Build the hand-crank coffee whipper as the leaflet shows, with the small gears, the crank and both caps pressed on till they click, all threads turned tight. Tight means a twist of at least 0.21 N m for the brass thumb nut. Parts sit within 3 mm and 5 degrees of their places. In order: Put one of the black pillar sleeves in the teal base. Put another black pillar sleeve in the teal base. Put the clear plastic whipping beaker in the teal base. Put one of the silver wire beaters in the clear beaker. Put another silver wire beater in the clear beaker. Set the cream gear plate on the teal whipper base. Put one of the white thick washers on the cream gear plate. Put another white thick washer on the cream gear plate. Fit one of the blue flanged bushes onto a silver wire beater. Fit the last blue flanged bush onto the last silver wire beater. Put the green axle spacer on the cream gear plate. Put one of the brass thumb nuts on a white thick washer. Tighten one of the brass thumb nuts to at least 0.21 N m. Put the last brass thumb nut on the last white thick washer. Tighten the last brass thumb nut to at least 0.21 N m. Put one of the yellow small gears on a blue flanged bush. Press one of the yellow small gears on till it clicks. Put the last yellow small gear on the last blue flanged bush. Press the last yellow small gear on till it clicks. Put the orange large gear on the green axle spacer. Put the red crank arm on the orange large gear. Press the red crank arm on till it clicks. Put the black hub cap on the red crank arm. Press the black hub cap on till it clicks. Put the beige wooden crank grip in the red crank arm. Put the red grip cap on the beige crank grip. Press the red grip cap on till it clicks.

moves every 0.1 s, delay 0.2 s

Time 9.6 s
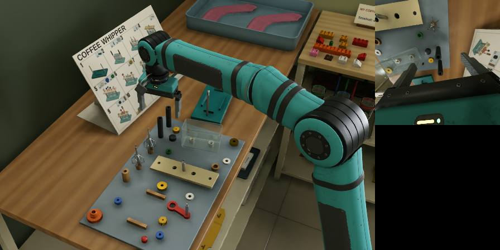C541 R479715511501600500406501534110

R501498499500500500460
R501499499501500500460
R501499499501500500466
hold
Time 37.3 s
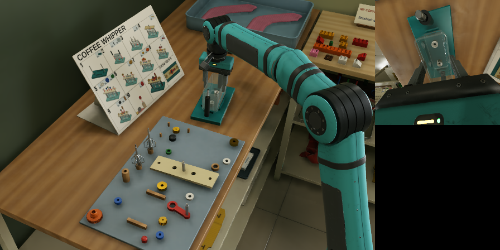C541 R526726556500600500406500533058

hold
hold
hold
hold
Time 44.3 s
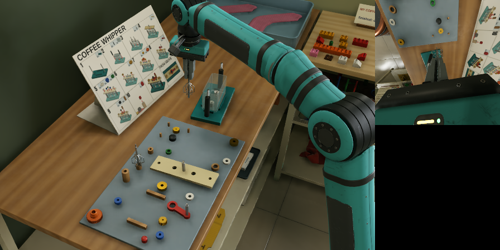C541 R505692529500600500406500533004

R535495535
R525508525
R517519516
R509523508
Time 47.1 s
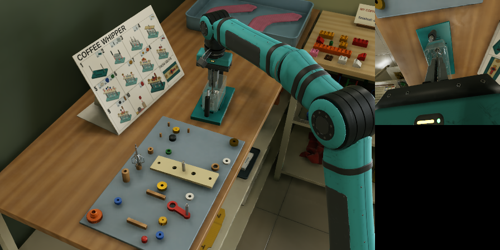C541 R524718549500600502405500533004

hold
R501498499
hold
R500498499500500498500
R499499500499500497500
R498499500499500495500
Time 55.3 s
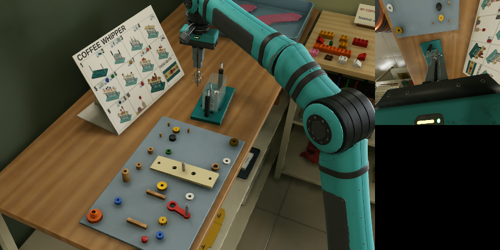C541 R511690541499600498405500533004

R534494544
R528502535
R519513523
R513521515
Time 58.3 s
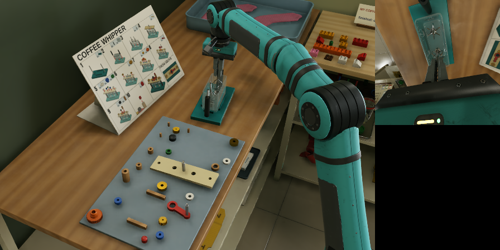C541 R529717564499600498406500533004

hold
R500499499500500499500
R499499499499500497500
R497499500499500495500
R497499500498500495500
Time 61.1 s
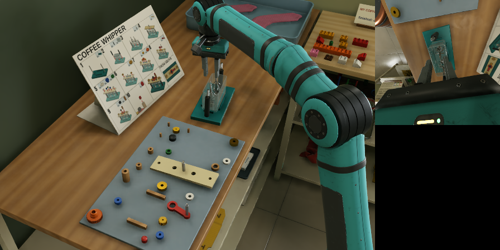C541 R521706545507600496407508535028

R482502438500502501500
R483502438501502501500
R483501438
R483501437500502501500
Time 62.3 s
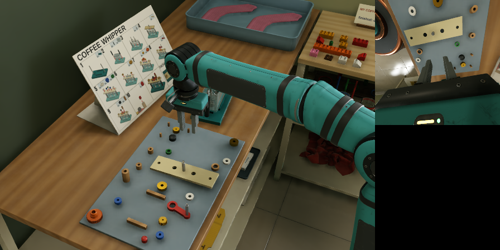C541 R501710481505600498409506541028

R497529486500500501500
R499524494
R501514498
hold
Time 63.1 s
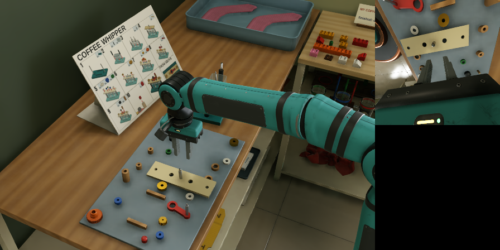C541 R498723470505600498409505542028

R500490497
R499483494501501500500
R496487484503501499500
R493498477505502498500
R493509479505502498500
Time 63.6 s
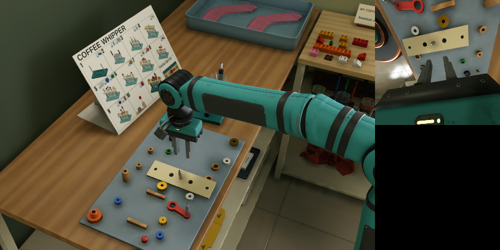C541 R497720469505600498409505542028

R496512488
R500509496
hold
hold
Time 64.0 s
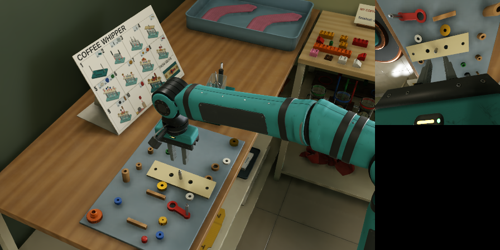C541 R495722463507600503410505544028

hold
R500505494506499500500
R500514490512499500500
R501526491513499499500
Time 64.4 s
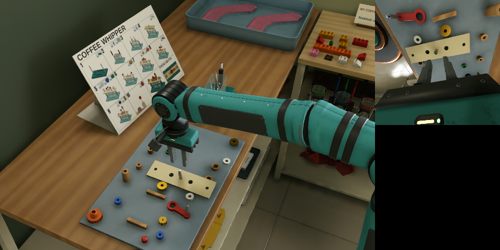C541 R495723463507600503410505544028

R502533497
R503534502503500500500
R503529503
R503516502
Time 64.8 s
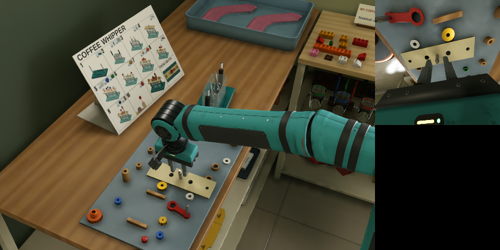C541 R495732461508598516410500544028

hold
hold
R500499499
hold
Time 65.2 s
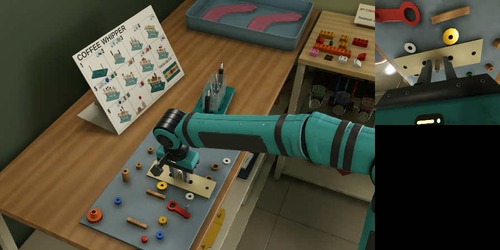C541 R496738462508598516410500544028

hold
hold
R501498499500500500472
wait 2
R501499499
hold
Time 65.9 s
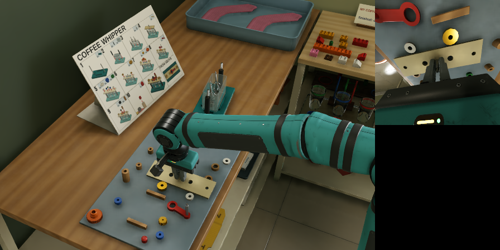C541 R496738462508598516410500544009

hold
R501483500
R502468503
R504456510501501501500
R506457518501504501500
R508464528501510502500
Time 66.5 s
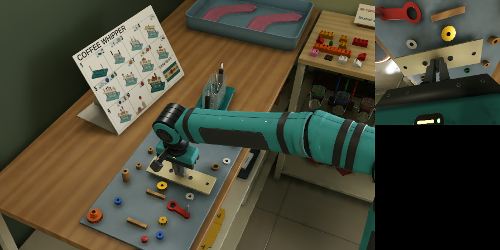C541 R496732463508598516410500544009

R510471537501517503500
R513476547501521504500
R516477555501523504500
R518477560501523504500
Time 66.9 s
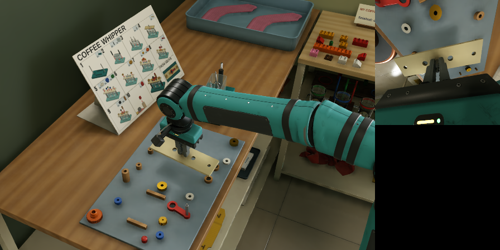C541 R499720473507599516417497556009

R517477561502523505500
R517476561502523505500
R517476560502523505500
R517476561501523504500
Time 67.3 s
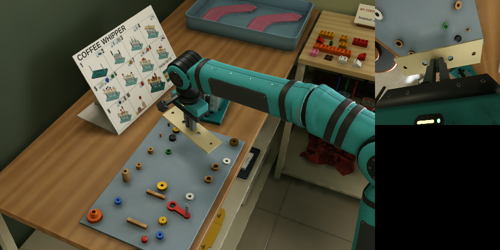C541 R505713494505599515436492576009

R517476561501523504500
R517476561501523504500
R518477560501523504500
R518476560501523504500
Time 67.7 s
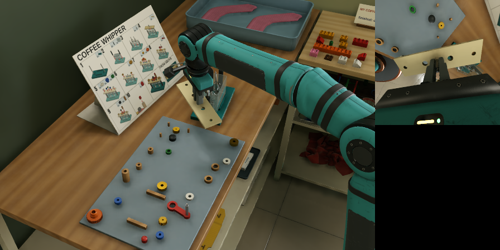C541 R510705516504599514461489591009

R517476560501523504500
R517478558501523504500
R515481554501522504500
R513488545501519504500
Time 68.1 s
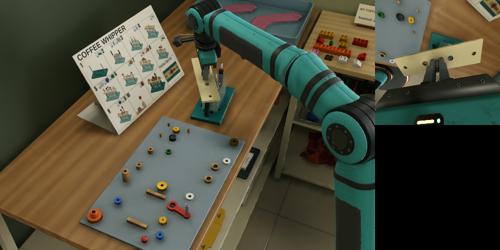C541 R516697537503599514488487598009

R510496535501516503500
R508509524501510502500
R506518517
R504523509
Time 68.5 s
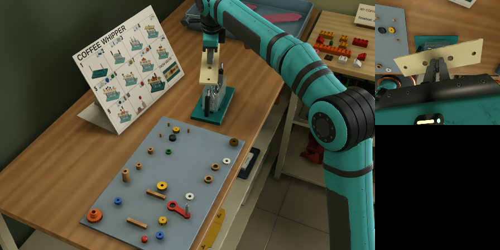C541 R521694553502599514512486598009

R502521504
R501513501
R501506499
R501500499
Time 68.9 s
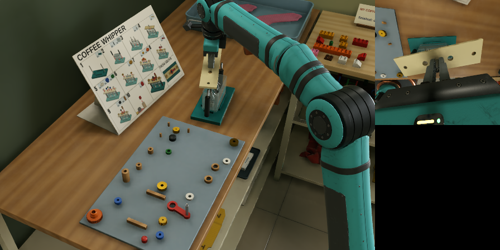C541 R522702557502599514514486598009

hold
hold
R501502499
R501506499
R501511499
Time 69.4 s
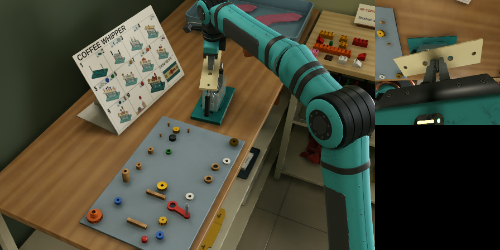C541 R522703557502599514514486598009

R501512499
R501512499
R501510499500501500500
R503507498500503500500
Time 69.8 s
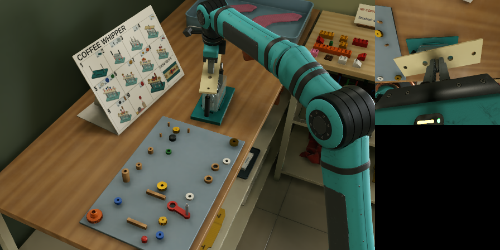C541 R522708557502599514514486598009

R505504498500506500500
R507501498500507500500
R507500498500508500500
R505499498
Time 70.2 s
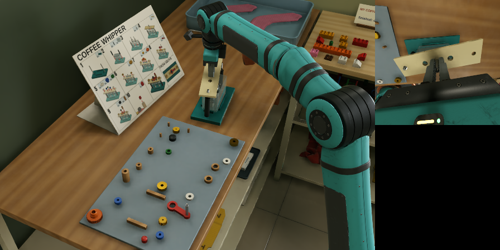C541 R523711557503599514518486597009

hold
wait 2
R501499499
R501501499
R501503499
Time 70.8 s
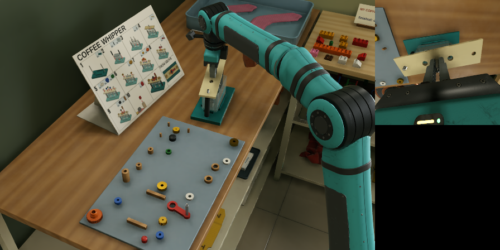C541 R524711556504599514524486596009

R501503499500501501500
R502501498500503501500
R504500498500505500500
R506500497500507500500
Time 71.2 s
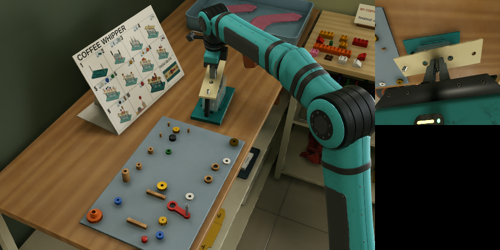C541 R524712556503599513524486596009

R506500497499508500500
R505499498
hold
R502499499498500501500
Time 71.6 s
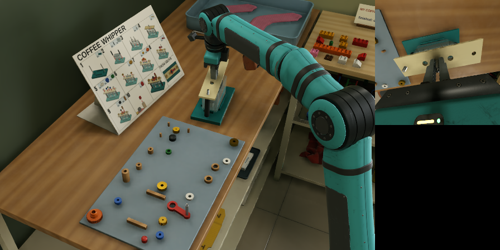C541 R525712556504599514531485594009

R501500499496500502500
R501501500495500502500
R501501500495499501500
R500500500497499501500
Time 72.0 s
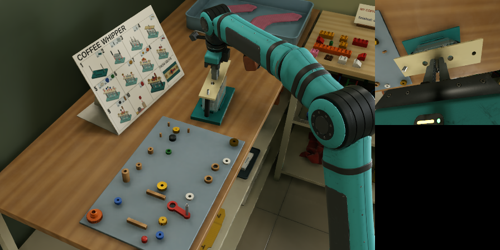C541 R526713556504599511533488594009

hold
hold
hold
R501502499498500501500
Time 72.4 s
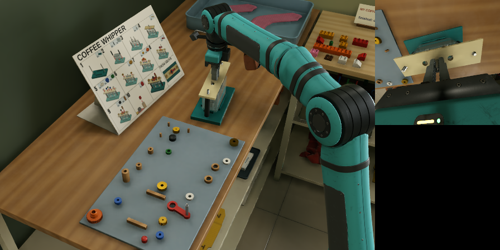C541 R526714556502600506533493594009

R501506499495500502500
R501509499494500502500
R501508499
R501504499498500501500
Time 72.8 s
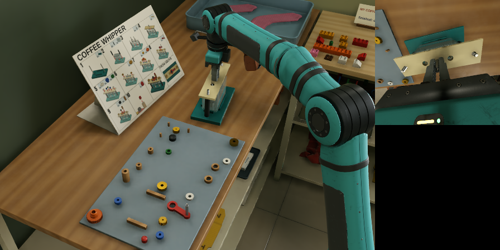C541 R526715556501600503533497594009

R501504499
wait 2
R501500499
R500497499
hold
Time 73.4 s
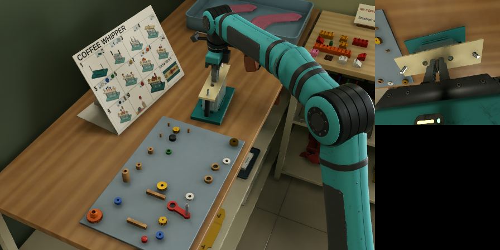C541 R526716556500600503533497594009

hold
R501498499
R501499500499500500500
R502499500
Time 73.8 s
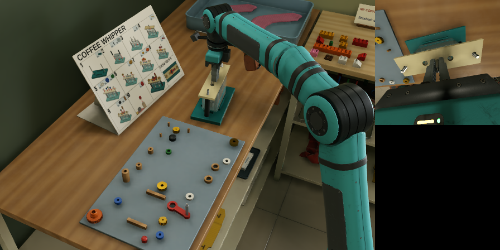C541 R526716556500600501533499594009

R503499499
hold
R502499498
R501498498
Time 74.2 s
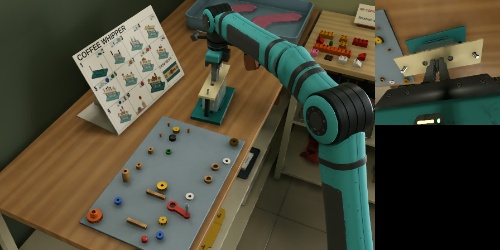C541 R526716556500600501533499594009

R500497497
hold
R499498498
R500500500
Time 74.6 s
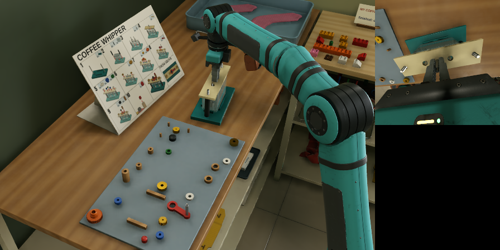C541 R526716556500600500533500594009

R500502500
R501503500
R502502499
R502501499
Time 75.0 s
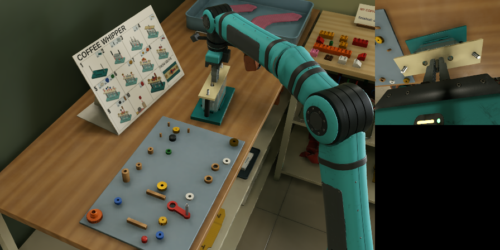C541 R526716556500600500533500594009

hold
hold
hold
hold
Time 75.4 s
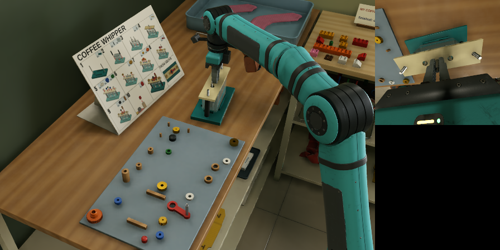C541 R526717556500600500533500594009

R500499499500500500510
R500499499500500500508
hold
hold
hold
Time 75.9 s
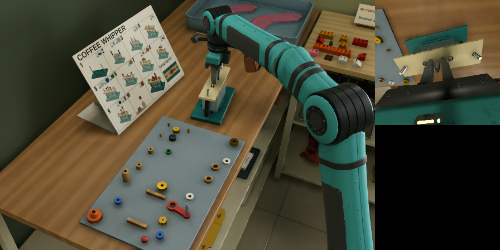C541 R526717556500600500533500594017

hold
R501484499
R501468499
R502451496
R502446492500499500500
R502456486500495500500
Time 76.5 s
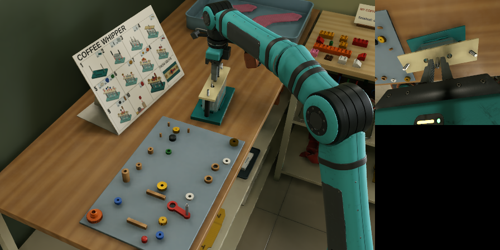C541 R526711556500600500533500594017

R502472480500490500500
R503490475500484500500
R504499471500480501500
R504507467500478501500
